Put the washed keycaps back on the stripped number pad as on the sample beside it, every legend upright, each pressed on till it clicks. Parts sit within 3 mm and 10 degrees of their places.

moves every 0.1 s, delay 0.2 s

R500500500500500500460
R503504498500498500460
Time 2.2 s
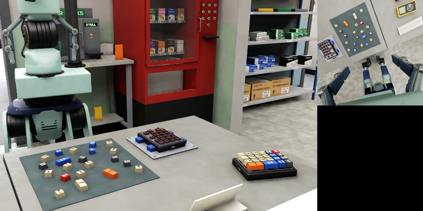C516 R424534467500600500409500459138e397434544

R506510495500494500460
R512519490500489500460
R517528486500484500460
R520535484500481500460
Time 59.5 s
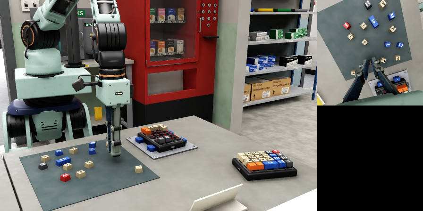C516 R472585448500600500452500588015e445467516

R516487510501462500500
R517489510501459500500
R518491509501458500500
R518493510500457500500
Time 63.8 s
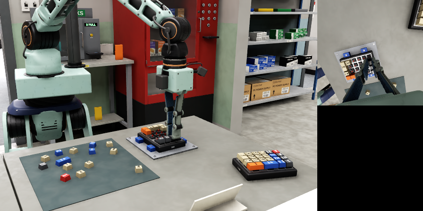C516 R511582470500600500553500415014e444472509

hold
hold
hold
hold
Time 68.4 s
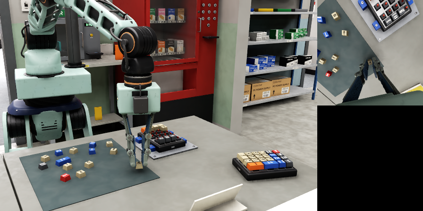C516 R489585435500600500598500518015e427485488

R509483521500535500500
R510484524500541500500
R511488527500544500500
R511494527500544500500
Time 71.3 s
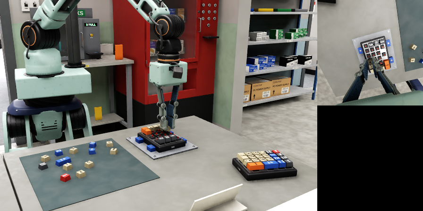C516 R507581484500600500415500447015e448463526

R499507500
R500509500
hold
R499508500
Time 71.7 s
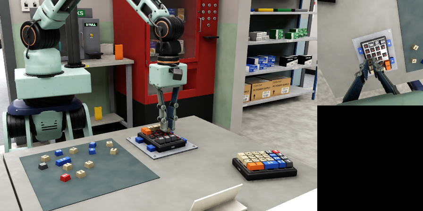C516 R507582484500600500415500447015e448464526

R499504500
R499500500
R499499500
R499499500500500500500
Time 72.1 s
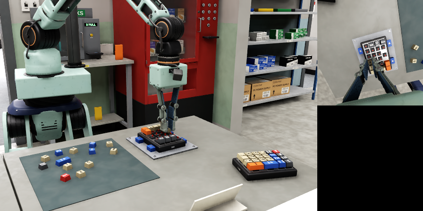C516 R507583484500600500415500447015e448464526

hold
hold
R499499500500500500510
R499499500500500500507
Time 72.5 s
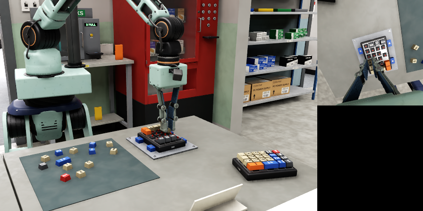C516 R507583484500600500415500447015e448464525

hold
hold
hold
hold
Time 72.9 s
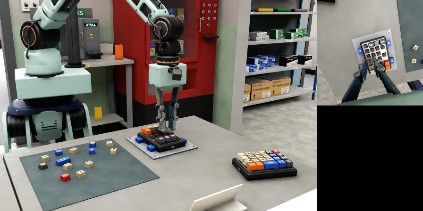C516 R507582484500600500415500447022e448463525

R500493500
R499487500
R492489498500501500500
R483496495500502500500
R473498492500504500500
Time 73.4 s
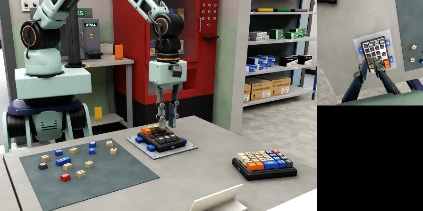C516 R507579484500600500415500447022e447462526

R464497490500505500500
R457497488500506500500
R454499487500506501500
R453503487500506501500e483489498
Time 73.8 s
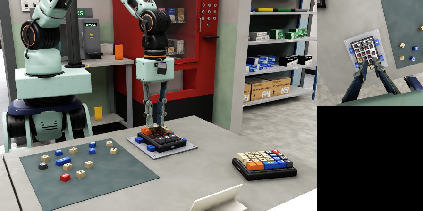C516 R495578480501600500412500452022e440457526

R454508487501506500500e486492496
R461513489501506500500e489497493
R469517492500505501500
R479515494
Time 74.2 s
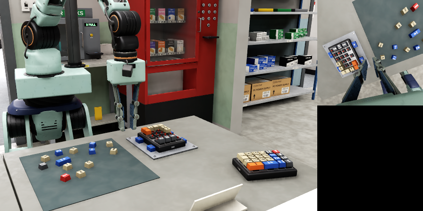C516 R475579475501600500408501460022e432452525

R488509496500501501500
R495505499
R498502500
hold
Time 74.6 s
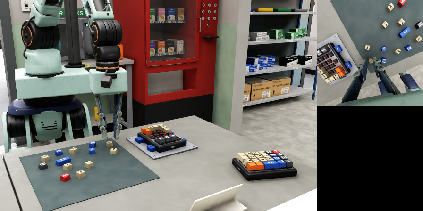C516 R465585472500600500407500464022e430452521

hold
hold
R500504501
R499508502
R499508502
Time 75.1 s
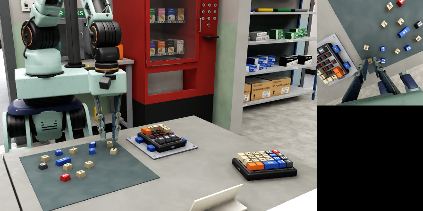C516 R465586472500600500406500465022e430453521

R500506501
R500504500
hold
hold
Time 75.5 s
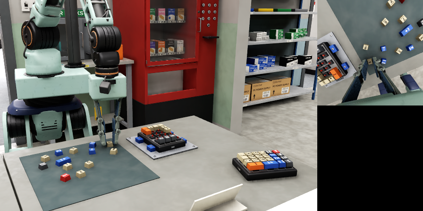C516 R465589473500600500406500465022e431454520

R500500500500500500489
hold
hold
hold
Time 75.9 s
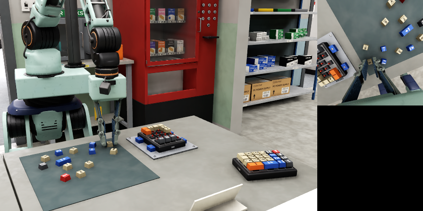C516 R465589472500600500406500465016e432454520

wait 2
R500494500
R501488500500502500500
R507484502500508499500
R516483504500515500500
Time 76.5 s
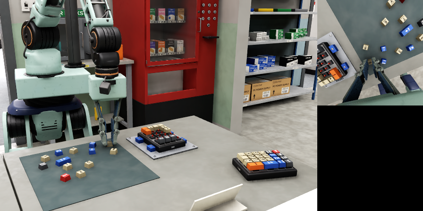C516 R465588472500600500406500465015e431454520

R525482506500525500500
R533482507500534500500
R539486509500540500500
R541493509500543500500
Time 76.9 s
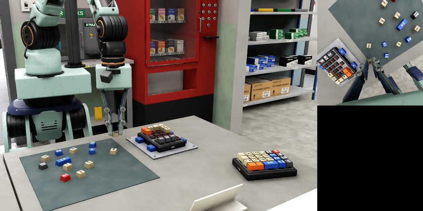C516 R471581474500600500401500487015e433452525

R542499509499544500500
R541501509499543499500
R536503509499537499500
R528504507500529499500
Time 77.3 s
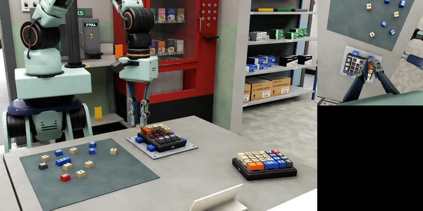C516 R488577478499600500413499549015e443456532

R519503504500520499500
R510502502500512499500
R504501501
R501500500
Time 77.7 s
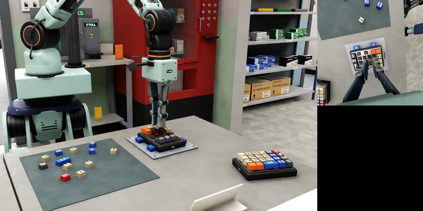C516 R501578481499600500443500582015e452462537

R500500500500500500500
R500500500
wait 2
R500504500500500500490
R501508500
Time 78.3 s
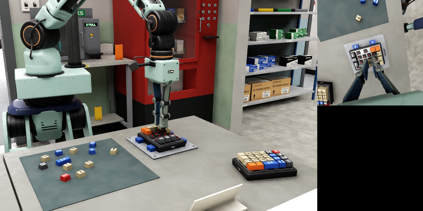C516 R502579481500600500447500585015e453463537

R501508500
R500507500
R500506501
R500507501
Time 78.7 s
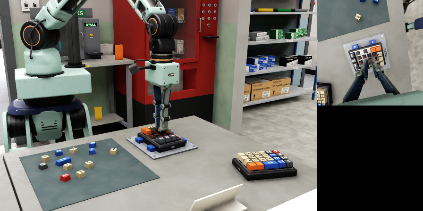C516 R502581481500600500447500585014e453464536

R500507500
R500509500
hold
hold
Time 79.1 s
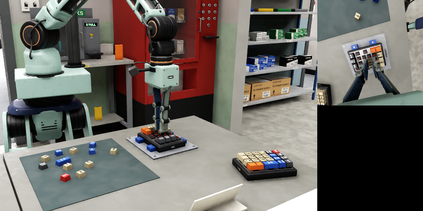C516 R502582481500600500447500585014e454464536

R500504500
R500501500
R500500500
hold
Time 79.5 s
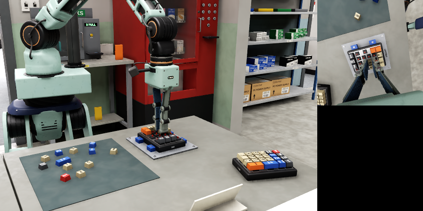C516 R502583481500600500447500585014e454465536

hold
R500500500500500500510
R500500500500500500507
hold
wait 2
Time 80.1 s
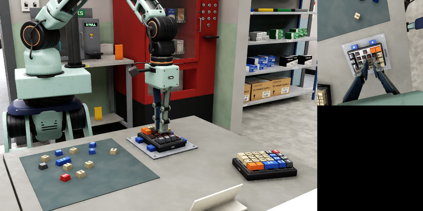C516 R502583481500600501447500585020e454464536

hold
R500493500
R499487499
R494489493500499500500
R487495486500498500500
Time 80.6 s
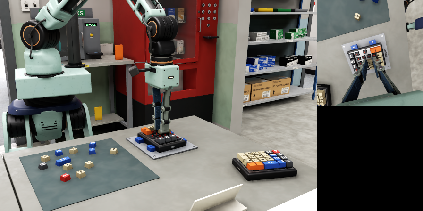C516 R502582481500600500447500585021e453464536

R479498476500497500500
R471498468500496500500
R466498463500495500500
R465499462500494500500
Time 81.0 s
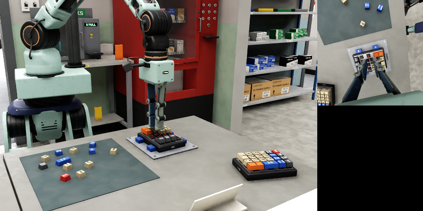C516 R497578476500600500445500583021e450462533

R464500461500494501500
R463501460500494501500
R463501459499494500500
R463500460499494500500
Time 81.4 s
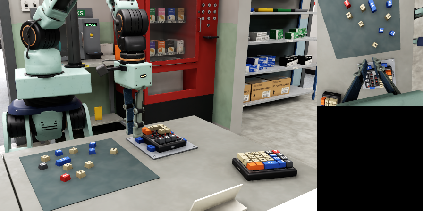C516 R482578459500600501438500578021e445462523

R464502461500495500500
R465506462500495501500
R469513466500495501500
R475518474499496500500
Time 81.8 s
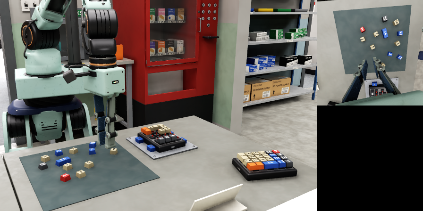C516 R466578441500600500431500573021e438465511

R484516483499497500500
R490511490
R496505495
hold
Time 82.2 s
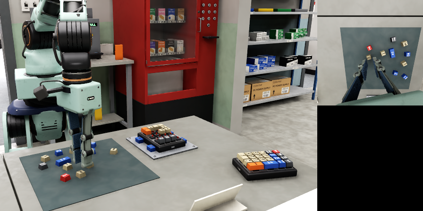C516 R455584429500600501427500568021e434471502

R500500500
hold
hold
hold
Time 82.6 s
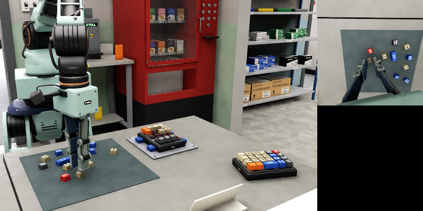C516 R454586428500600500427500568021e434472500

R501503500500499500500
R502507500500498500500
R501508499
R500506499500499500500
R500504500
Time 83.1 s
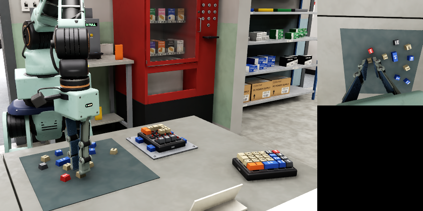C516 R454588427500600500425500567021e434473500

hold
hold
R500500500500500500490
hold
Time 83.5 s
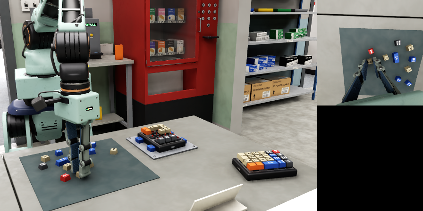C516 R454589427500600500425500566021e435474499

hold
hold
hold
R500500500500500500495
hold
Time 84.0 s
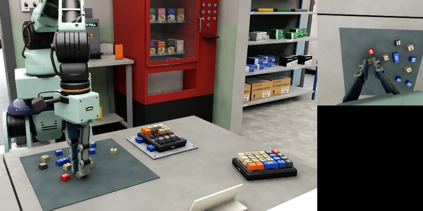C516 R454589427500600500425500566015e435474499

hold
R500494500e501497503
R501487501e502494506
R506482508500501500500
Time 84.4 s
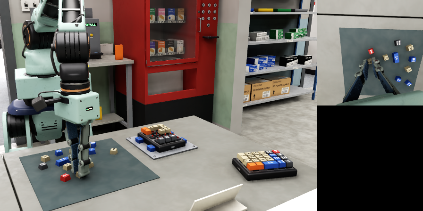C516 R454589427500600500425500566015e435474499

R513481516500503500500
R520480525500504500500
R527481534500505500500
R532488540500506500500
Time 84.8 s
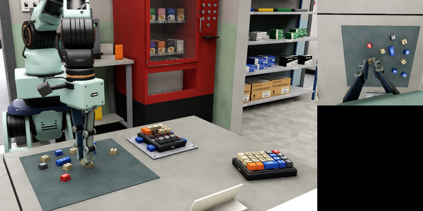C516 R458581432500600500427500568015e436469504

R534496542501506500500
R535500542501506500500
R536500543501506500500
R535500544500506500500
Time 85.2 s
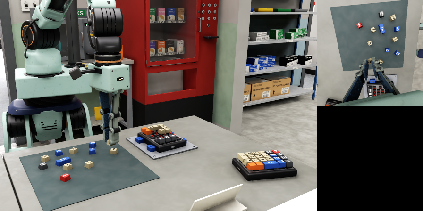C516 R472577450500600500433500574015e440462517

R535500544500507500500
R535500543501507500500
R534501542501506500500
R529503536501505499500
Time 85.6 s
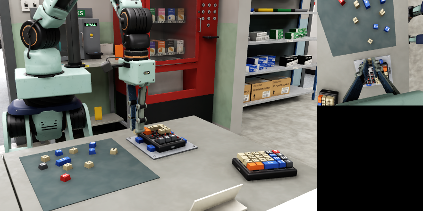C516 R487577469500600499441500581015e446459529

R523504528500504499500
R515504518
R509503511500501500500
R504501505
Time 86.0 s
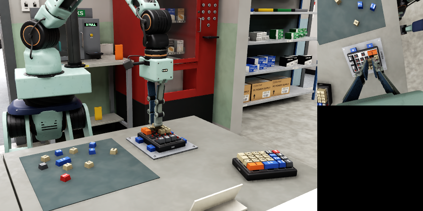C516 R499578484500600500447500585015e450460538

hold
hold
hold
hold
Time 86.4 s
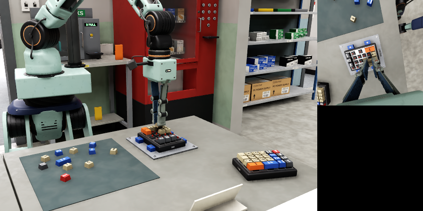C516 R500579486500600500447500585015e451460540

R500503499
R499506499
R499506500
R500504500
R500503500
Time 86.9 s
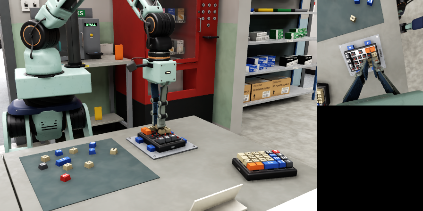C516 R500580486500600500448500585015e452461539

R500502500500500500510
R500501500500500500506
R500500500
hold
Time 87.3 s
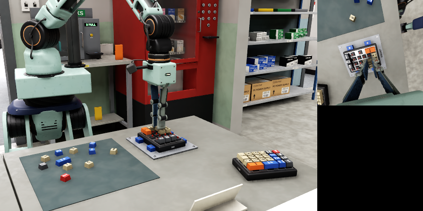C516 R500581486500600500448500585018e452461539

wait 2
R500499501
R500497501500500500486
R500497500
hold
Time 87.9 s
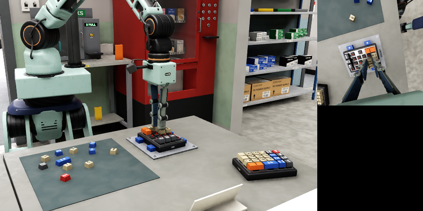C516 R500581486500600500447500585021e452461539

hold
hold
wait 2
R500502500
R500504500
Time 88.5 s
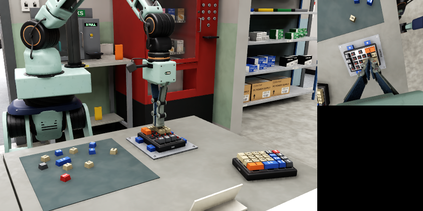C516 R500580486500600500448500585003e452461539

R500506500
R500506500
R500507500
R500509500
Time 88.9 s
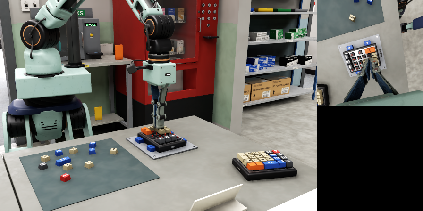C516 R500582486500600500448500585000e452461539

R500509500500500500497
hold
R500505499
R500502499
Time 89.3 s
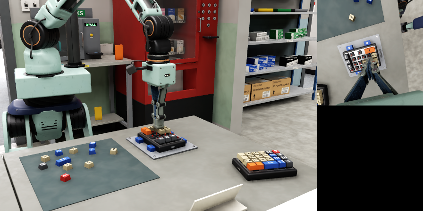C516 R500582486501600500448501585000e452461539

R500501499
hold
R500501499500500500507
hold
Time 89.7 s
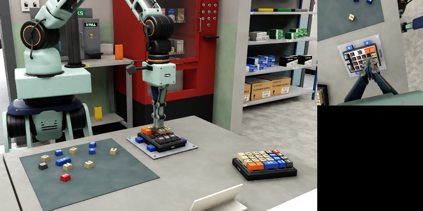C516 R500582486500600500448500585000e452461539

hold
hold
hold
R500500500
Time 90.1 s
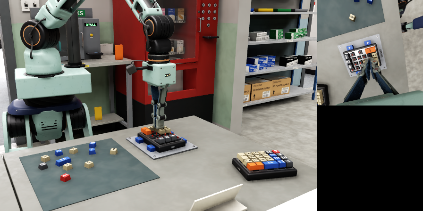C516 R500582486501600500448500585003e452461538

hold
hold
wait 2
R500495500500500500505
R499491499500500500518
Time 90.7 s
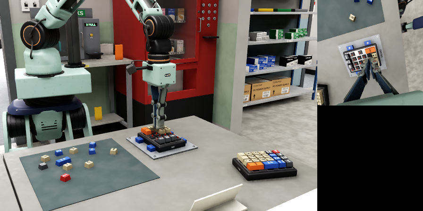C516 R500582486500600500448500585004e452461538

R491492496500498500500
R481495492500495500500
R468497487500491500500
R459497483500489500500
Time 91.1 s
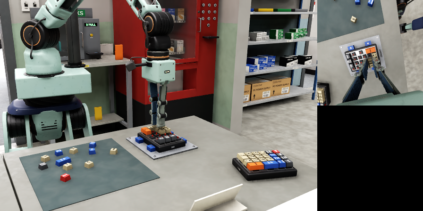C516 R499579485500600500446500584022e450460539

R452498480500487500500
R447500478500486501500
R447500479500486501500
R447500479500486501500
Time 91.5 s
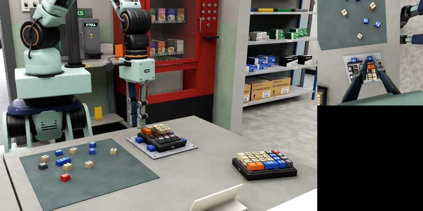C516 R482578478501600500433501575022e442454534

R447502478500486501500
R448506478500486501500
R455513482500488501500
R465518486500490500500
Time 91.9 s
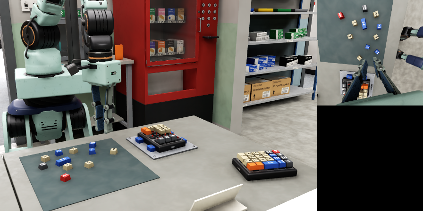C516 R459578468501600500419501559022e431450527

R476517490500493500500
R486512494500497501500
R494506498500499501500
hold
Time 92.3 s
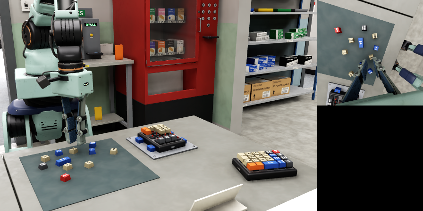C516 R443585461501600500411501545022e425451518

hold
hold
hold
R500503500
R500506500500499500500
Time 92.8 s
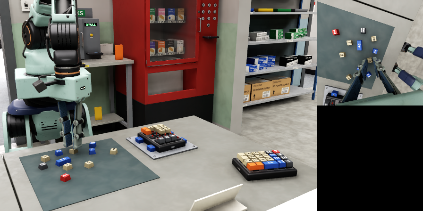C516 R441586461500600500410500544022e425452517

R500507500
R500505500
R500503500
R500502500
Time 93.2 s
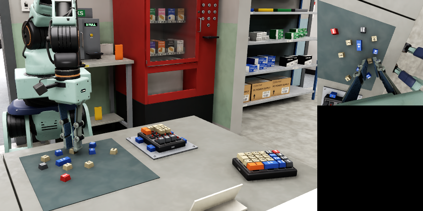C516 R441588461500600500410500544022e426453516

hold
hold
R500500500500500500489
hold
